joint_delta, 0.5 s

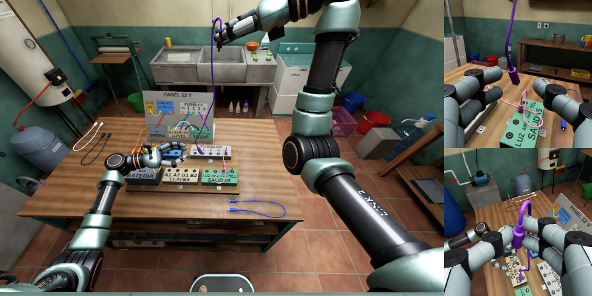R joints 69 -6 92 60 -107 74, 583 1 639, 28 87 -40, 94 -33 -6, 5, tips 0 -12 145, 12 9 146, -12 11 147. L joints 13 22 84 107 -75 8, 556 158 250, 31 -95 -5, -95 -31 -1, 32, tips 0 25 146, 12 -24 147, -12 -24 147. Torso joints 836. Base. Head 0 48. Camera 133 2 746, 67 0 -74, 0 -100 0

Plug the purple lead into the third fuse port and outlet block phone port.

R500500500499500500495t500517491i500488495m500484493 L498501498509500501501t500500500i500500500m500500500 B500500500
